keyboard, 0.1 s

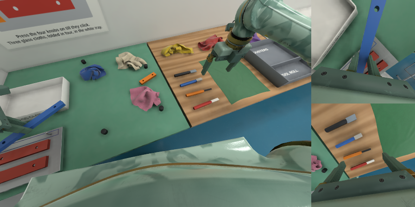R 273 341 350, 0 100 0, 99 0 17, 110. L -484 380 101, 1 100 0, 77 0 -64, 25. Base. Head -10 62. Camera 1282, 0 88 47, 100 0 0

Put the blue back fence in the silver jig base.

L> a8 s5 e4 x25
